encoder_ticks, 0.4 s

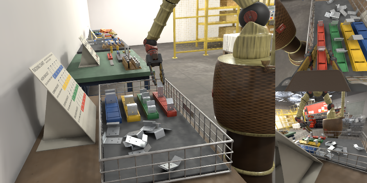R joints 24 27 54 66 30 71 -157, 495 -62 128, -28 63 -72, 91 40 0, 31. Torso joints 289. Base. Camera 264 1210 500, 26 -91 -31, -97 -25 -6
2317,2350,2663,2802,2385,2853,261,31,289,0,0,2048

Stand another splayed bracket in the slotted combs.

2317,2380,2668,2786,2389,2835,251,0,289,0,0,2048
